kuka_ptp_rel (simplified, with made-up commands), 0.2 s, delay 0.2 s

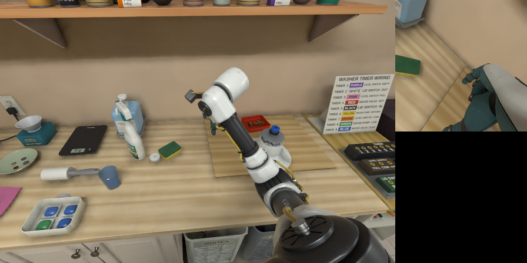R joints 27 38 122 28 -110 32, 462 -384 1141, 1 0 -100, 94 -33 1, 59, tips 15 -3 124, 15 97 125, 7 44 74, -10 40 66, -22 39 60. Torso joints 424. Base. Head -35 40. Camera 63 -52 1537, 62 -44 -65, -57 -82 0

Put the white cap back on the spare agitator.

PTP_REL {A1 -0.20, A2 0.43, A3 0.01, A4 0.41, A5 0.30, A6 0.28}
GRIP(59.1)
SET_base({forward 20.1, left 38.2, turn_left -1.99})
